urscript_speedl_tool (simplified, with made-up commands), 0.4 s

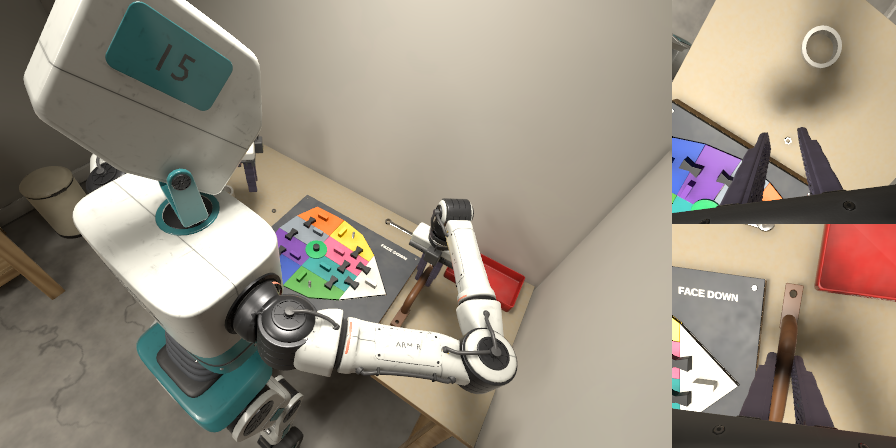R 276 793 491, 0 100 0, 81 0 -59, 20. L -217 745 783, 0 100 0, -13 0 99, 36. Base. Camera 882, 4 76 64, 100 -5 0

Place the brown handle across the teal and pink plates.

right: speedl(in_tool([-0.042, -0.203, -0.107, 0.00, 0.01, 0.00]), a=5)
right: rq_move(254)
left: speedl(in_tool([0.000, 0.000, 0.000, 0.00, 0.00, 0.00]), a=5)
left: rq_move(184)
set_base([0.000, 0.000, 0.000])
